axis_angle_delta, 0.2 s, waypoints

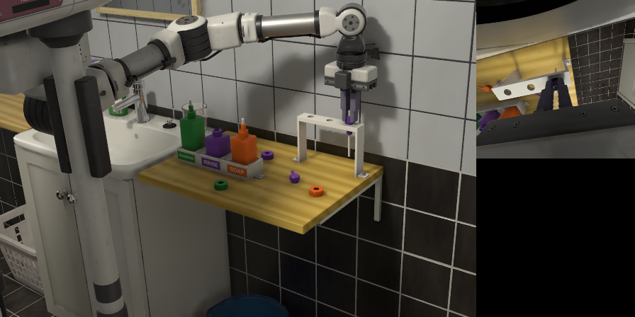R 694 -453 861, 0 0 -100, -23 -97 0, 10. Base. Camera -685 -855 1363, 82 42 -39, 43 -90 -5

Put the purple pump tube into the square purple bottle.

position: 0.0 0.0 3.1; rotation: 0.97 0.11 -0.20 0.2; gripper: 0.0
base: 0.0 0.0 0.0
